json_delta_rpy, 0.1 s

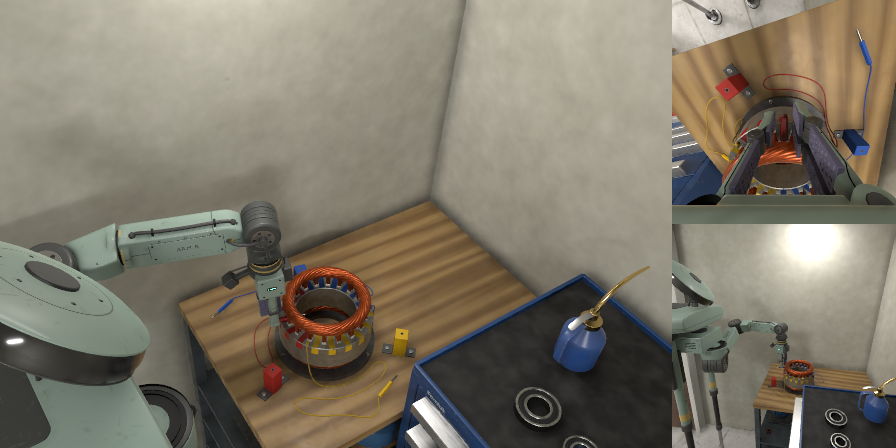R 571 222 924, 7 -2 -100, 32 95 0, 22. Base. Camera 107 -551 1989, 46 58 -67, 81 -59 5

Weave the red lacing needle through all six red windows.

{"arm": {"position": {"x": 1.3, "y": 0.2, "z": -4.2}, "rotation": {"roll": 0.0, "pitch": 0.0, "yaw": -0.5}, "grip": 0.00}}
